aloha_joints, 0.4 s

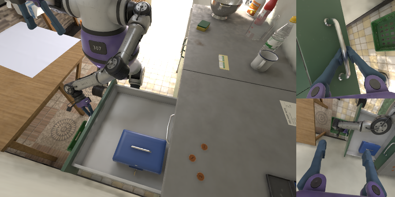R joints 138 0 -108 64 -40 97 -120, 444 29 540, 0 0 -100, 0 100 0, 100. L joints 68 -4 -113 65 45 -97 75, 519 70 27, 41 60 -69, 1 -76 -65, 0. Torso joints 131. Camera 802 478 790, -55 -12 -82, -26 97 3
[1.187, -0.077, -1.967, 1.135, 0.777, -1.691, 1.308, 0.00, 2.410, -0.005, -1.890, 1.124, -0.692, 1.698, -2.094, 1.00, 0.131]

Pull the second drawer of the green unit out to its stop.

[1.209, -0.072, -1.967, 1.183, 0.789, -1.709, 1.322, 0.35, 2.410, -0.003, -1.890, 1.128, -0.692, 1.696, -2.093, 1.00, 0.132]
